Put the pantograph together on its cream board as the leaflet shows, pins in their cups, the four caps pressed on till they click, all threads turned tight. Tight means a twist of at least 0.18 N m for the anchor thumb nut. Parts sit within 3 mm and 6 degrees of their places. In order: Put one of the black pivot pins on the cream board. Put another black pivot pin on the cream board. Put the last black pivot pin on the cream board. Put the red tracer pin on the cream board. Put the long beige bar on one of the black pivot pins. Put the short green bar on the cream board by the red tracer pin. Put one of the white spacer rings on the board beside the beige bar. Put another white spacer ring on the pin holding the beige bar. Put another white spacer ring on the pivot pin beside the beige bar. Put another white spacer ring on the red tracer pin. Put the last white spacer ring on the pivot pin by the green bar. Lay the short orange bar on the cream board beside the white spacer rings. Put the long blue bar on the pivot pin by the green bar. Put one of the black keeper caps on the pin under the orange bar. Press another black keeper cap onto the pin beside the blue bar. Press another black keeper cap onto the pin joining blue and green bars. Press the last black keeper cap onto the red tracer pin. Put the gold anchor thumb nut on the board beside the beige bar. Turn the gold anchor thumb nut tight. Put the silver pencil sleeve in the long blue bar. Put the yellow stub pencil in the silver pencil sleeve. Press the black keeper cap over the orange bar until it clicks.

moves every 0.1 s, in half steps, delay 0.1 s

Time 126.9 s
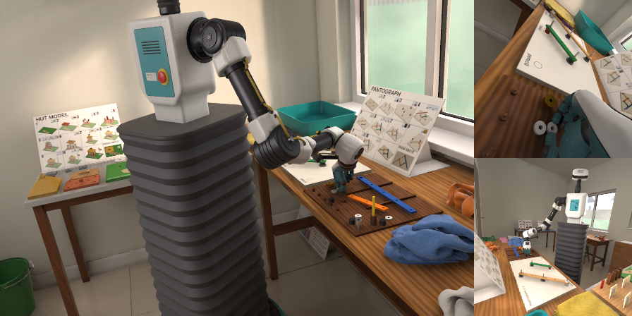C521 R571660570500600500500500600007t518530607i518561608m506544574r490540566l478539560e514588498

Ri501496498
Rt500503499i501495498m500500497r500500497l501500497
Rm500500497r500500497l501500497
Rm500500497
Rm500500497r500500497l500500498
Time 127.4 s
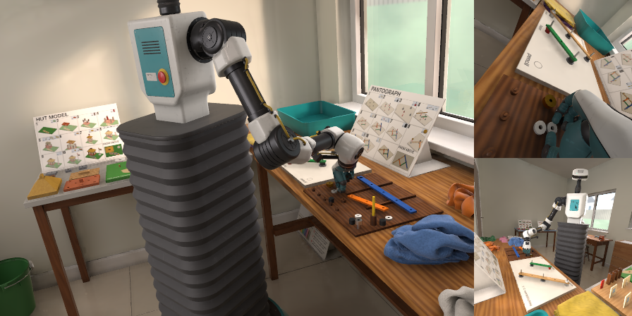C521 R571660570500600500500500600006t518531606i518561608m506544570r490540562l479539556e514588498

Rm500500497r500500497l500501498
hold
R498498501m500500497r500501498
Rm500501498l500501499
hold
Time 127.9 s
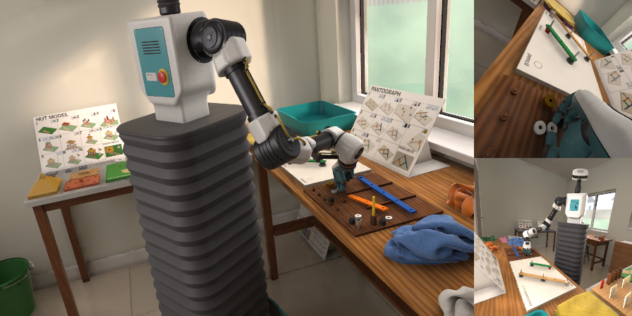C521 R571660570500600500501500600006t518531607i518561608m506544565r490541558l479540553e514588498

R498496501t500501499i500496498r499502500
Rm500500501
Ri501496498l500500501
Rm500499502r500500501
Rl500500502
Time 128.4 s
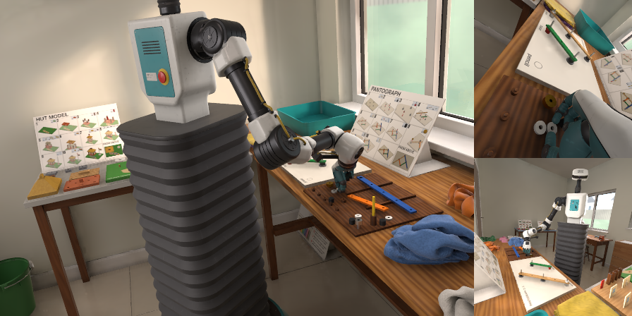C521 R570660570500600500500500600007t518531607i518561608m506544566r490542559l478541553e514588498

Rm500499502r500499501
Rr500499501
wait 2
R501484502
R499470503
R498452501500502500500
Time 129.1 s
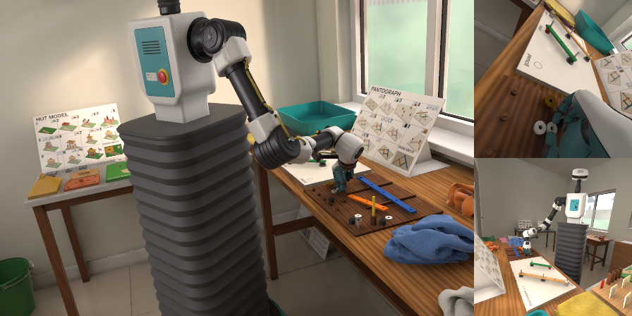C521 R571658570500600500500500600006t518531607i518561608m506543568r490541560l478541554e515587496

R497440504
R501422511500506500500
R501414526498508501500
R507434557498510501500
R512462590499510503500
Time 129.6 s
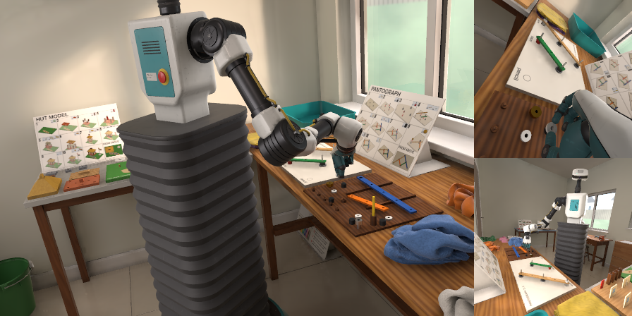C521 R571643572500600499505501600006t518531607i518561608m506543568r490541560l478541554e518583493

R514486613499512503500
R516494618496512502500
R515496617496512502500
R515496617498512501500
R513496616498512501500
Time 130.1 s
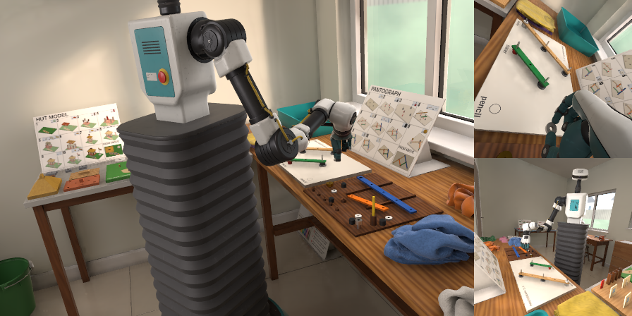C521 R575640598498600498514503599006t518531607i518561608m506543568r490541560l478541554e514596527

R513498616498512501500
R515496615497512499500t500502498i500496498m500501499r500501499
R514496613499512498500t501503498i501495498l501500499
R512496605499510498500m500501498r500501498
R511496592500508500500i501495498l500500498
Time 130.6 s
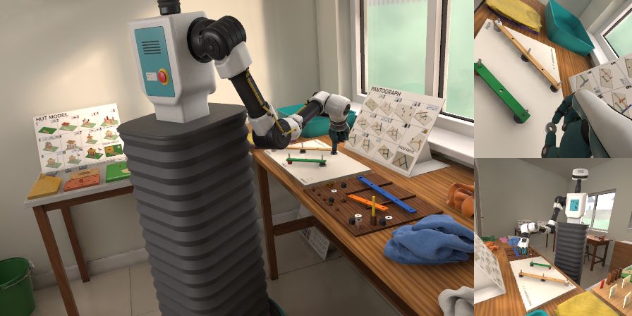C521 R578640622497600497523504597006t518531607i518561608m506544567r490542559l478541554e514593552

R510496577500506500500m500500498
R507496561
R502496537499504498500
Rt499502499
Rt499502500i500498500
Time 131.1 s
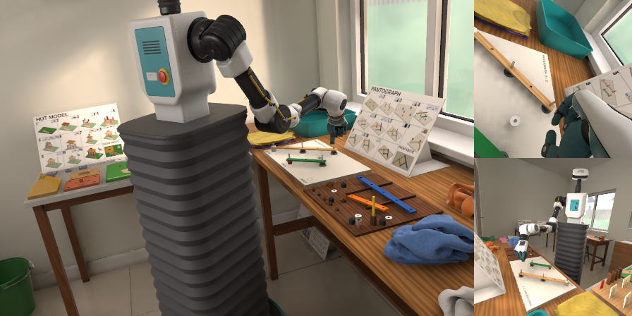C521 R581640640496600496527505596002t519533605i519556606m506544565r490542558l478541552e517586568

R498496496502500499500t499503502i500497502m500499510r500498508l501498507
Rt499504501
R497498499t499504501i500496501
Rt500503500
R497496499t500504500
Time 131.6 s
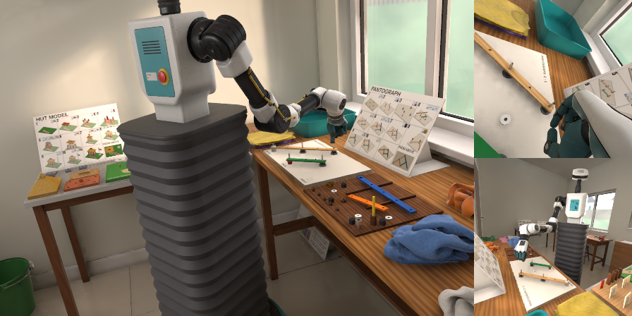C521 R581640640496600497528504596000t517538606i519553608m506543574r490540566l479539559e517586568

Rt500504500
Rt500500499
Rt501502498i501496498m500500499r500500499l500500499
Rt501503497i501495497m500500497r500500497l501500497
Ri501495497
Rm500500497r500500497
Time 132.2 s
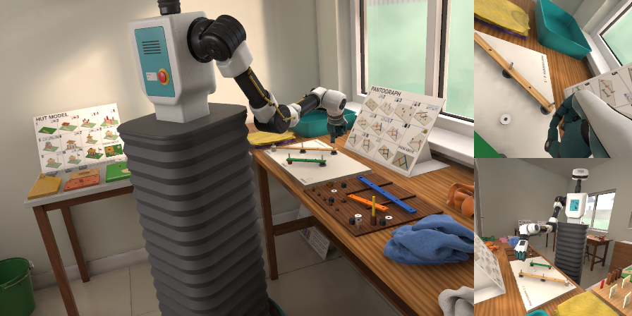C521 R581640640496600497528504596000t518540606i519551608m506543573r490540565l479539558e517586567

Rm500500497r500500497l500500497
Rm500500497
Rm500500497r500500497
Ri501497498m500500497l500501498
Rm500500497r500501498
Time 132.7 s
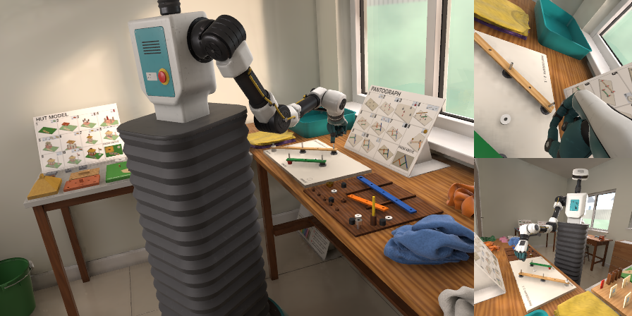C521 R581640640496600497528504596000t518540606i519551608m506543567r490540560l479539554e517586567

hold
Rm500501498r500501499l500501499
Rr500501499l500501499
R497498495t500502498i500498498
R500500478500496500500t500497500i500504500m500500502r500500501l501500501
R504506456502492499500t499489501i498514501m500500506r500498503l500499504
R509508436501486497500t499487500i497519501m500500506r500499506l500499507
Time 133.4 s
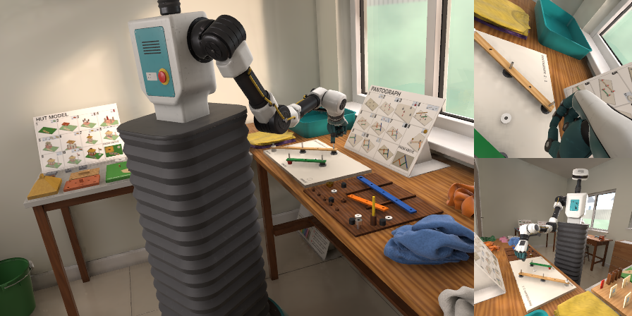C521 R581640637496600496527504596000t518538605i520553607m506544566r490541559l479541553e517588564

R512512419503480496500t500488502m500500506
R515514405503474496500t500492501m500499505r500500504l501499504
R515518396504472498500t500496500
R514516398504472498500t500499499i500500499m500500502r500500502
R515516405504476498500
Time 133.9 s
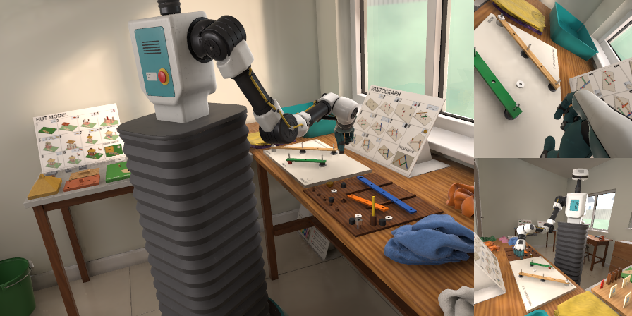C521 R584644619499600498511502599018t517524607i517570608m506543574r490540565l479539560e521591549

R512512419502480499500
R509510436502486499500
R504504461
hold
hold
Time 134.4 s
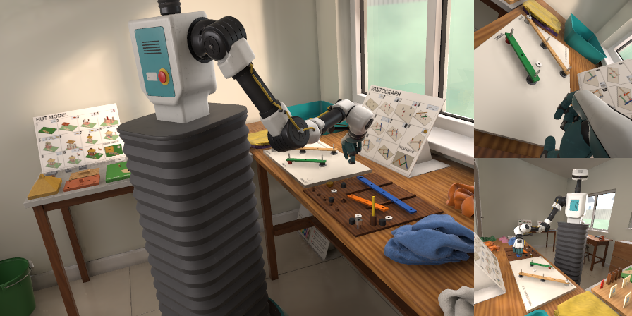C521 R587647601501600500496500600018t517524606i517570607m506544575r490540566l479539560e526591533

hold
B500500501
B500500511
B500500527
B500500544
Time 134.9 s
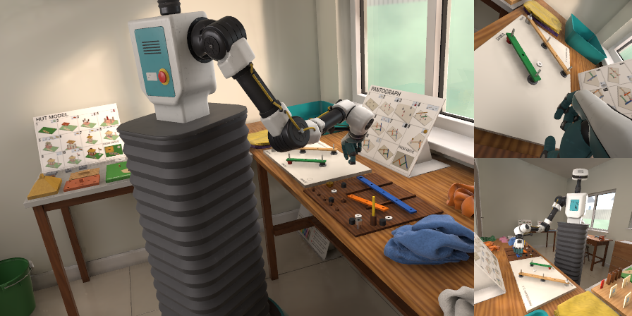C521 R586647604500600500494500600018t517524606i517570607m506544575r490540566l479539560e527591535

B500500557
B500500566
B500500568
B500500565
B500500555
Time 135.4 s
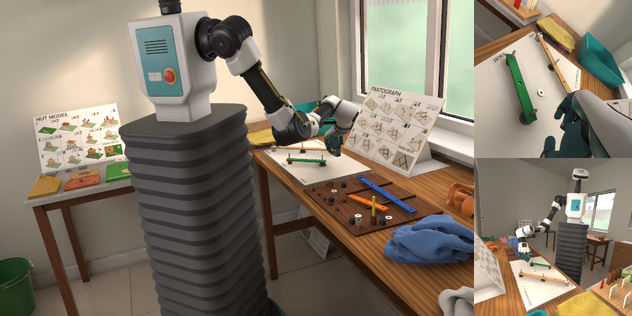C521 R575647629500600500475500597018t517524606i517570607m506544575r490540566l479539560e530591549

B500500542
B500500524
hold
hold
hold
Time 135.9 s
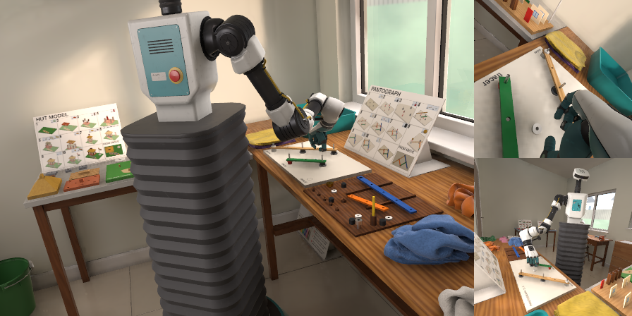C521 R566647644500600500463500593018t517524606i517570607m506544575r490540566l479539560e530591559

hold
hold
R489510501
R480526500500498500500
R478540500
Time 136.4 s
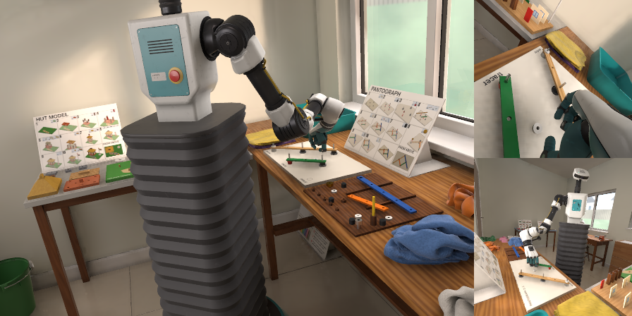C521 R565649644500600500463500593018t517524606i517570607m506544575r490540566l479539560e530591559

R485542501
R494536501
R496530502t500504500i500495500
R498518501
R497508499
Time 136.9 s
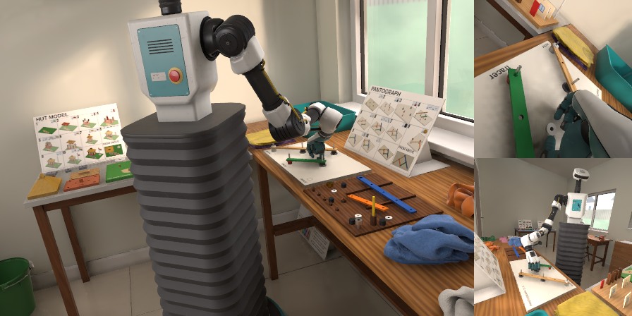C521 R563658644500600500462500593013t517527606i517567607m506544575r490540566l479539560e527592562

Rt500502500i500495500
Ri500496501
Rt500502501i500496501
Rt500503500i500496500
R499498498t500504500i500495500
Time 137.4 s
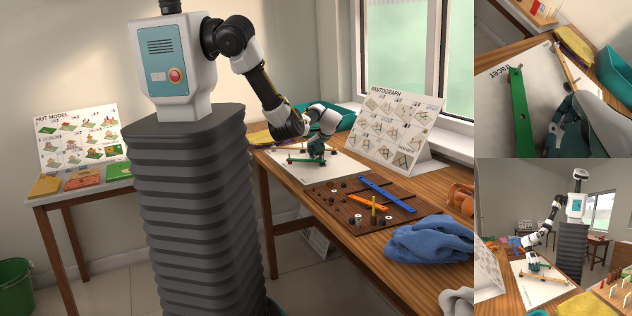C521 R563658644500600500462500593008t517530607i518562608m506544575r490540566l479539560e527592562

R499496498t500500499i500499500
Rt500501499i500498499m500500498r500500498l500501498
Rt501501499m500500497r500500497l500500498
Rt501503499i501497499m500500497l500500497
Rm500500497r500500497
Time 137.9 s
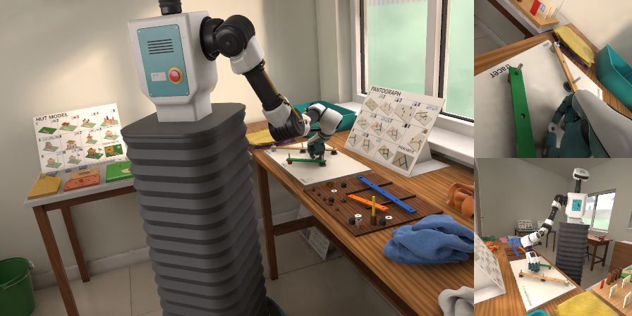C521 R563658644500600500462500593007t517531606i518561608m507544572r490540564l479539558e527592562

Rm500500497r500501498l500501498
Rm500500497
hold
R497498499
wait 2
R497496499
hold
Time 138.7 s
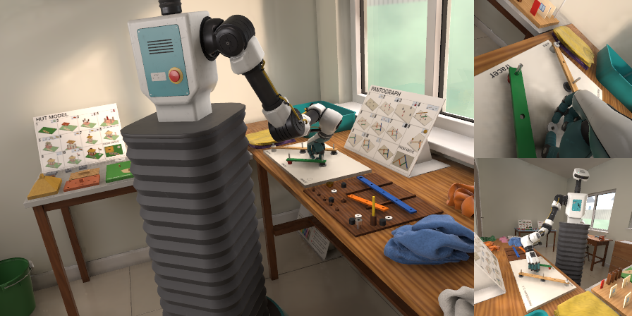C521 R563658644500600500462500593006t518531607i518561608m507544568r490541561l479540556e527592561

R497494499
R497492499
R497490499
R497490499
hold
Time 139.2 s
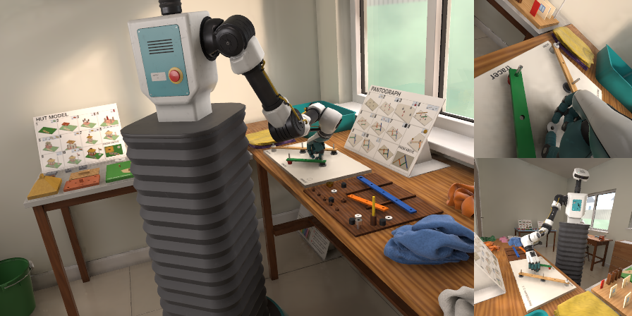C521 R563657644500600500462500593006t518531606i518561608m507544568r490541561l479540556e527592561

hold
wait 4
Rt499501500i500496498r499500499l500500499
hold
hold
hold
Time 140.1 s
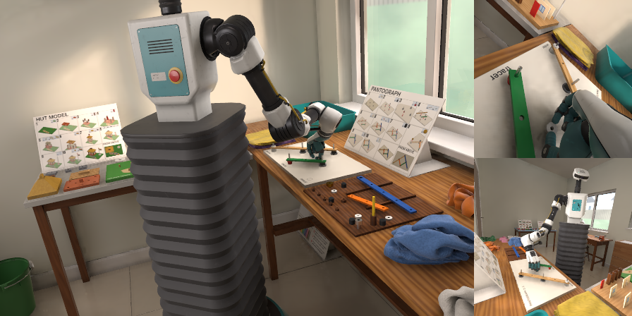C521 R563657644500600500462500593006t518531607i518561608m507544568r490541561l478540555e527592561

hold
hold
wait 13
R500486500
R498472501500502500500
R497454499499508503500
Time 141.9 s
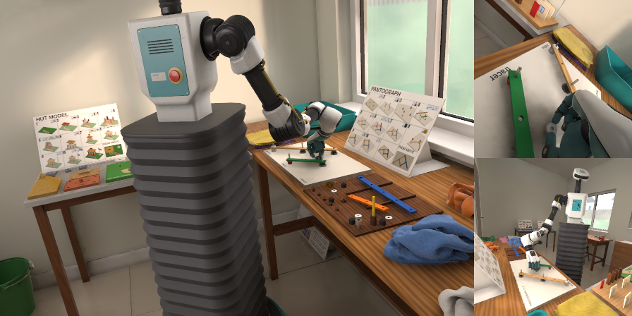C521 R563655644500600500463500593006t517531607i518561608m507544568r490541561l478540555e527592560

R497442499497518504500
R498434505496528506500
R495436513496534506500
R491446528497538508500
R485462543497538508500
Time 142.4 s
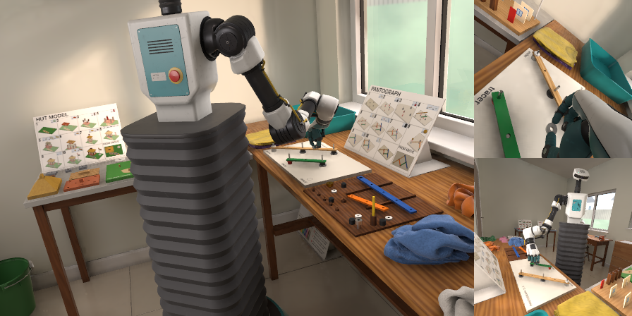C521 R562642646495600498484501599006t517531607i518561608m507544568r490541561l478540555e526593558

R481478553500538509500
R480490556499538507500
R480498556499538507500
R480498556499538507500
R479498559499538507500
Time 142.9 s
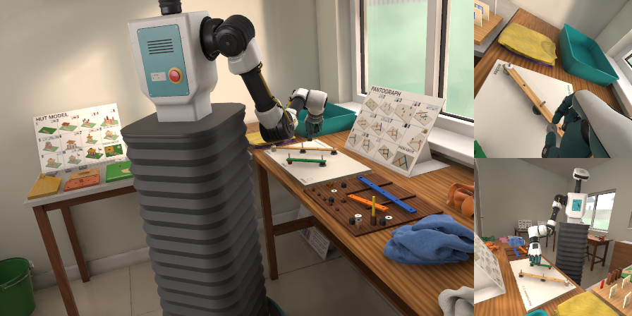C521 R558640659488599500515502599006t517531607i518560608m507544568r490541561l478540555e518593569

R479496559501536506500
R478496557501532506500
R481496549503526505500
R486496531501516502500
R493496514
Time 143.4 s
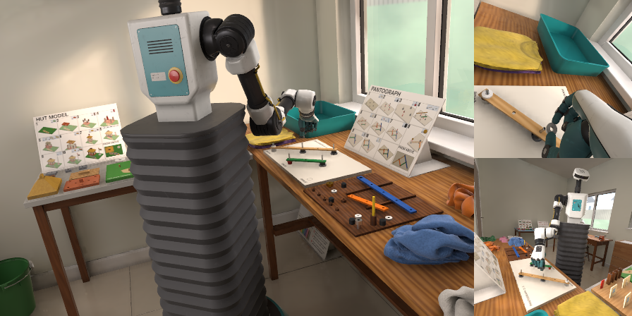C521 R553640672483598504538503592006t517531607i518560608m507544568r490541561l478540555e511591580

R498496501500502500500
hold
hold
R497512499498500501500
R498526501496500502500
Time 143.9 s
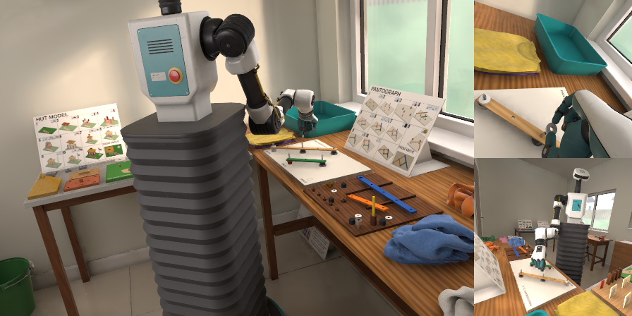C521 R554640672483598504539503592006t517531607i518560608m507544568r490541561l478540555e511591580

R498530501
R498522501
R496516497
R496510497
R496508497
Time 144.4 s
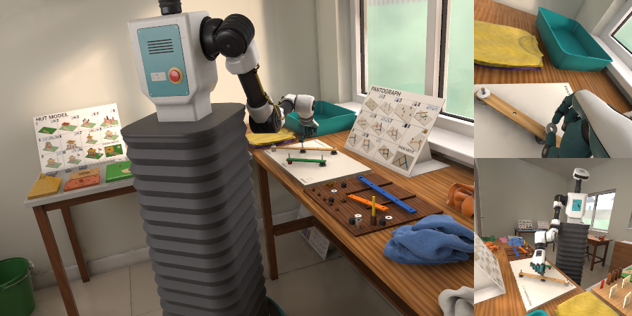C521 R553646672482598502539505592006t517531607i518560608m507544568r490541561l478540555e511590581

R497506499
Rt500502498i501497499
hold
hold
hold
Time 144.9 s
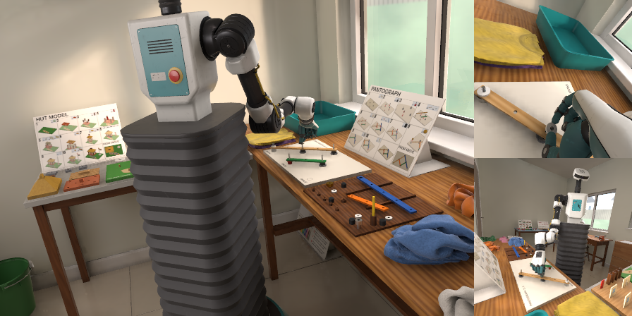C521 R553647672482598503539505592006t518531607i518561608m507544568r490541561l478540555e511590581

hold
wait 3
R497504499
R497512499
R497518499
R499516498
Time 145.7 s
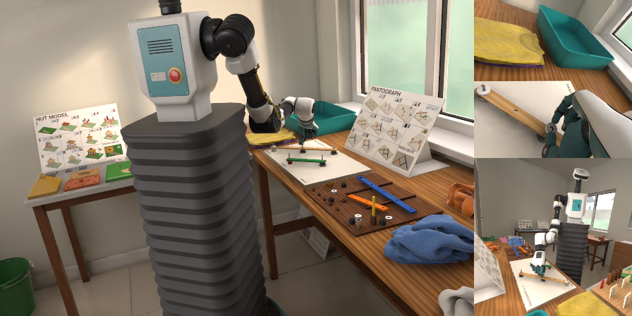C521 R553649672482598502539505592006t518531607i519561608m507544568r490541561l478540555e511590581

R499512498
R499506498
hold
R497498499t500501499i500498499
R497496499i500499500
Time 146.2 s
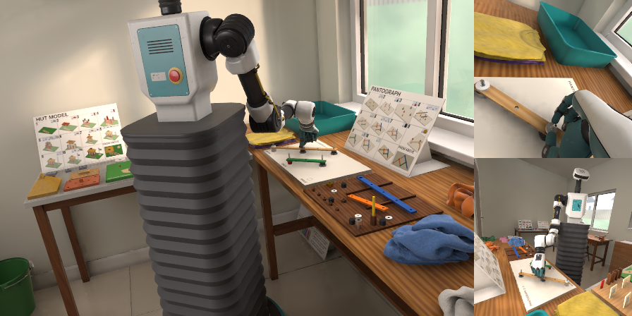C521 R554652672482598503539505592006t518531607i519561608m507544568r490541561l478540555e512590582

Rt500499500i500501500
R497494499t500496501i500503500
Rt500494501i500506499
R497496499i499506499m500500503r500500502l500500502
Rt500498499m500500504r500500504
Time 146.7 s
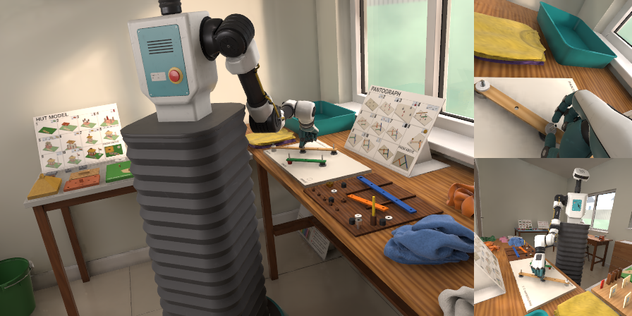C521 R553652672482598503539505592011t518528607i518564608m507544568r490541561l478540555e512590582

Rm500500505r500500504
R497494499l500500502
R497490499r500500502
R498478496t499498500i499502500
R499462494500502500500m500500501l501500501
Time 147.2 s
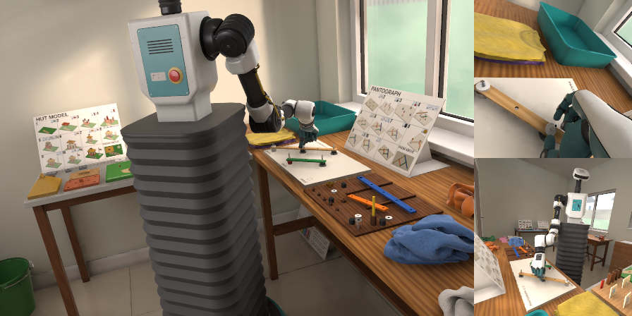C521 R553651672482598502539505592015t518526606i517568608m507544574r490541565l478540558e511590582

R501456475500510500500
R503464445499518498500
R505478413498528496500l500499501
R508490395498534496500
R509496389498540496500
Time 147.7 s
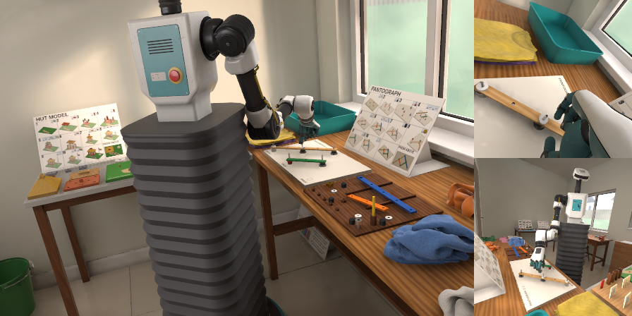C521 R555644661484599504551505586018t517524607i517570608m507544574r490540566l478539559e507596567

R509498392497540495500l501500500
R508498396497540495500
R507498399497540495500
R507498404496540495500
R506498406496540495500
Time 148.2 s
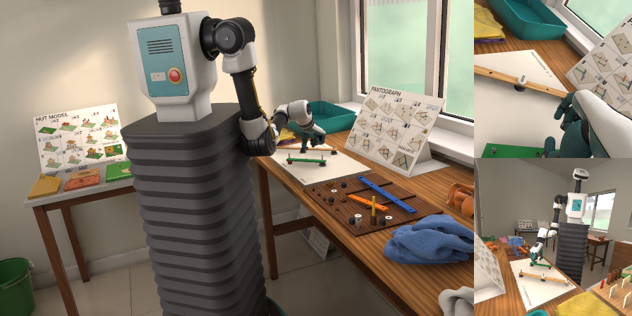C521 R557644635490599508576503565018t517524607i517570608m507544574r490540566l479539560e501600546

R507498408496540495500
R507500408496542495500
R508498410494542496500
R508498410495540498500
R508498410495540498500
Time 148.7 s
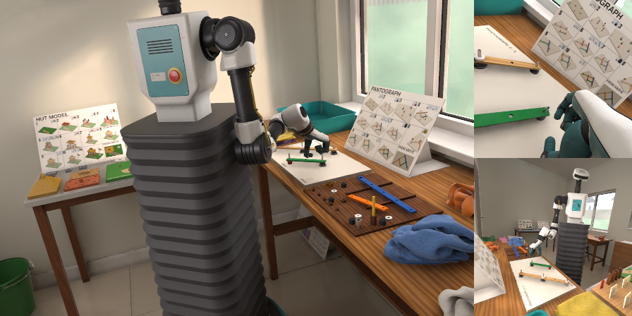C521 R559644613495600507594502535018t517524607i517570608m507544574r490540566l479539560e498599530

R507500408495540498500
R508498405494540496500
R509498403494540496500
R509498398493540499500
R509498394493540499500
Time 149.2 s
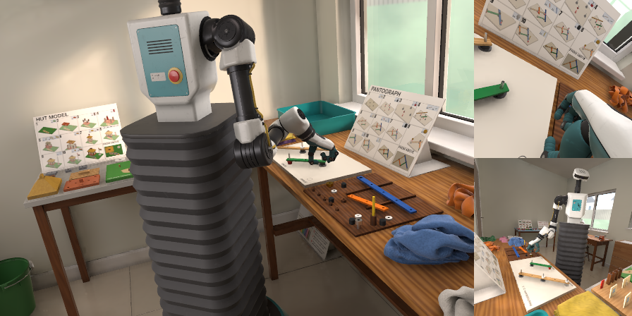C521 R562644593499600505600501507018t517524607i517570608m507544574r490540566l479539560e499596518

R511502393493538499500
R511506397495536498500
R508518419496528500500
R505536449496518500500
R500542478498508501500
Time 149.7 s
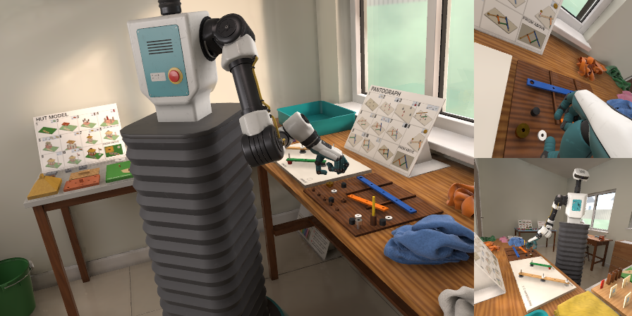C521 R564645568500600501597500477018t517524607i517570608m507544574r490540566l479539560e505587501

R498526496
hold
R499498503
hold
hold
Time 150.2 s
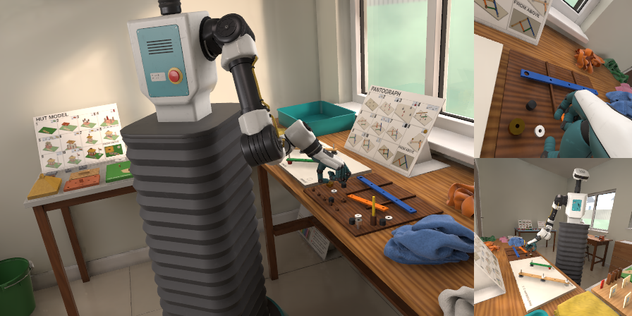C521 R564651565500600501596500473018t517524607i517570608m507544574r490540566l479539560e505587501

hold
R500498504
R501498506
R501498506
hold
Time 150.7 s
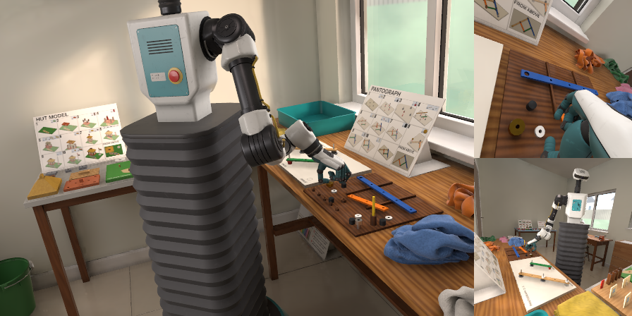C521 R565651565500600501596500474018t517524607i517570608m507544574r490540566l479539560e505587501

hold
R501520506
R500540509
R499548507
R500540504t501505500i501495500
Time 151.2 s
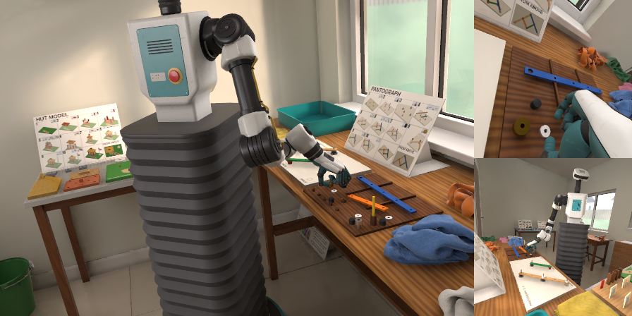C521 R565656566500600500596500474018t517524607i517570608m507544574r490540566l479539560e504588503

R499526503
R499512503i501495500
Rt500502500i500495500
hold
R498500501498500501500t500502500i500495501
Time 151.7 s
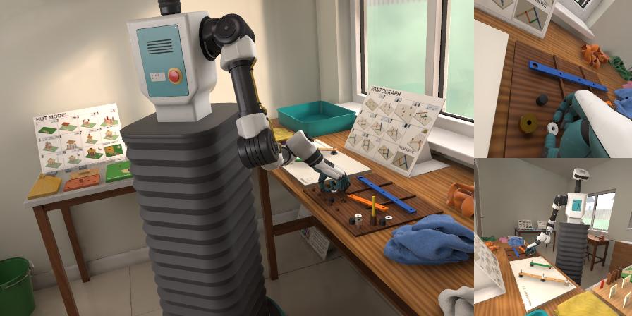C521 R565661567500600501596500474010t517528607i518564607m507544574r490540566l479539560e502590506

Rt500503500i500495501
Rt500504500
Rt500500499i500499499
R496500502t500501499i500498499m500500498r500500498l500500498
Rm500500497r500500497
Rt501502499i501497499m500500497l500500497
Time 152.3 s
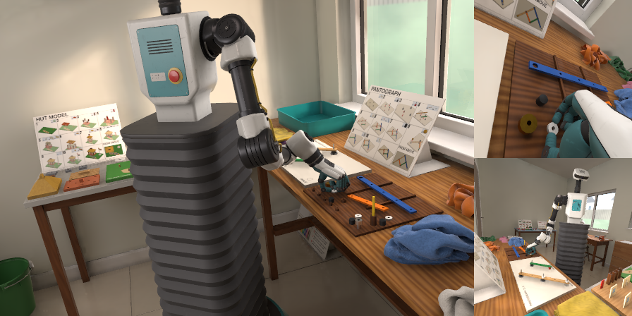C521 R565660567500600500596500474007t517530606i518561608m507544573r490540565l479539559e502590506

Rm500500497r500500497
Rm500500497l500501498
Rr500501498
R498498501m500500498
R498496501
hold
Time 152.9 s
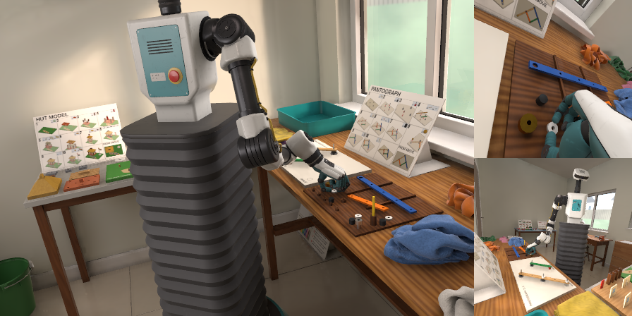C521 R565660566500600500596500474007t518531606i519561608m507544569r490541561l478540555e502590506

R499494503
R499494503
R499494503
R499494503
R499494503
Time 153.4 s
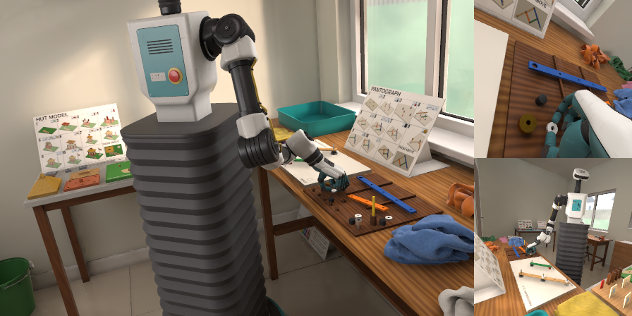C521 R565660566500600500596500474007t518531606i519561608m507544568r490541561l478540555e502590505

R499494503
hold
R500494500
hold
hold
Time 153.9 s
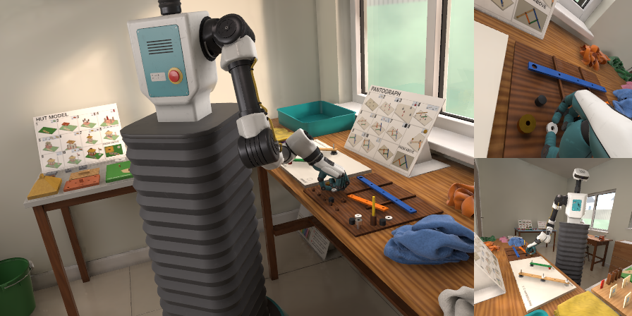C521 R565659566500600500596500474007t518531606i519561608m507544568r490541561l478540555e502590505

hold
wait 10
R499484503
R499468503
R499446503500494500500
R499434507500488500500
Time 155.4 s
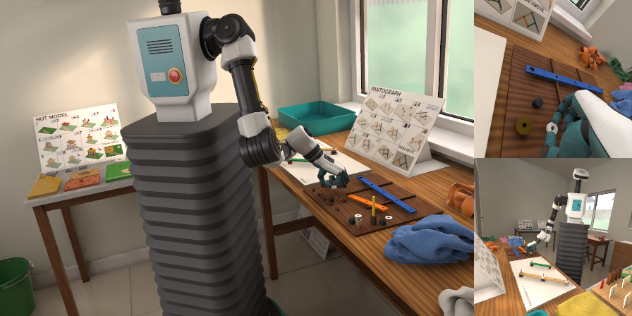C521 R565655566500600500596500474007t518531606i519561608m507544568r490541561l478540555e503589504

R503422525500478500500
R510422549500474500500
R517446583501468502500
R522474607501466502500
R525494623501462502500
